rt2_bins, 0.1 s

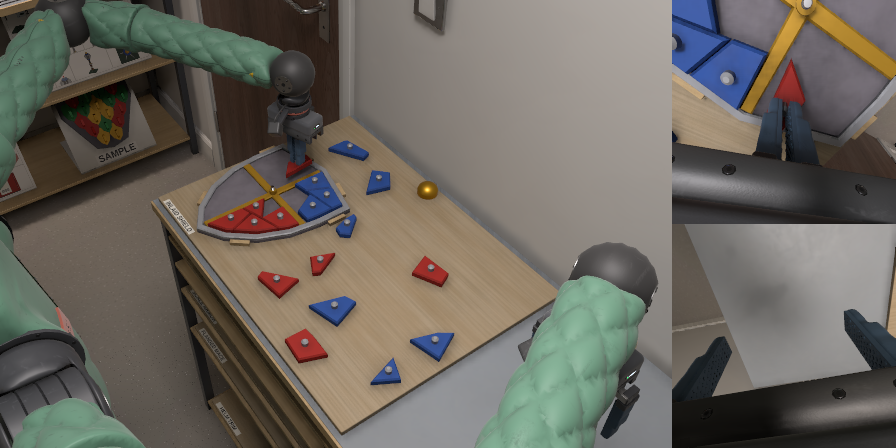R 622 -581 272, 0 0 -100, 0 100 0, 110. L 741 224 65, 0 0 -100, -28 96 0, 6. Base. Camera 82 -834 1084, 42 58 -70, 81 -59 -1

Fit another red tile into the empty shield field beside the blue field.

0 128 128 128 128 128 128 0 127 128 126 128 128 133 255 128 128 128
